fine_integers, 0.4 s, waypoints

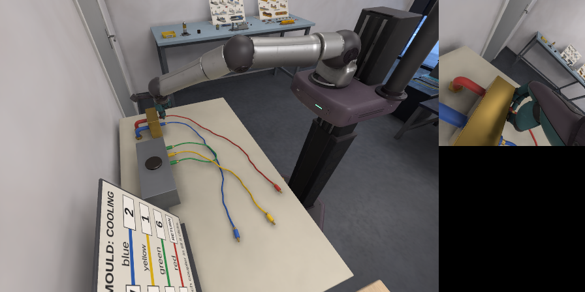R 660 -347 57, -2 0 -100, -3 -100 0, 8, tips 14 37 123, 23 61 125, 6 59 124, -10 43 56, -22 42 51. Base. Camera 673 516 648, -24 -67 -70, -94 35 -1
65996,-34663,5715,-31411,473,276,764,1400,3700,12266,2290,6068,12509,553,5860,12412,-1019,4262,5627,-2180,4168,5117,0,0,0

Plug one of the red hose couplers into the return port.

67254,-34319,5835,-31400,316,14,0,1699,5250,11695,2175,5075,12175,572,5164,12073,-1032,4291,5610,-2115,4079,5186,-8,-2,-3
